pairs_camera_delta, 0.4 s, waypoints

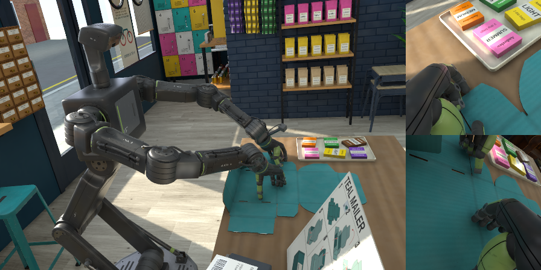R 239 199 1200, 14 90 41, 67 -38 63, 85, tips 11 -5 124, 21 95 126, 4 96 125, -12 96 122, -28 95 107. L 342 127 1371, 38 92 8, -49 27 -83, 28, tips 16 -18 107, 16 -79 108, 6 -44 74, -10 -40 66, -22 -39 60. Base. Camera 1523, -12 -91 -40

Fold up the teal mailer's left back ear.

R: position x=-3 y=+18 z=+5 rotation rx=+0.1 ry=-0.2 rz=+0.7 grip=-15 thumb thumb_x=+4 thumb_y=+5 thumb_z=+1 index index_x=+0 index_y=+0 index_z=+0 middle middle_x=+0 middle_y=+1 middle_z=+0 ring ring_x=+0 ring_y=+0 ring_z=+0 little little_x=-1 little_y=+1 little_z=-1 | L: position x=-4 y=-3 z=-3 rotation rx=-11.9 ry=+4.2 rz=+8.7 grip=-4 thumb thumb_x=+0 thumb_y=+0 thumb_z=+0 index index_x=+1 index_y=+8 index_z=+0 middle middle_x=+0 middle_y=+0 middle_z=-1 ring ring_x=+0 ring_y=+0 ring_z=+0 little little_x=+0 little_y=+0 little_z=+0 | base forward=+0 left=+0 turn_left=+0.0
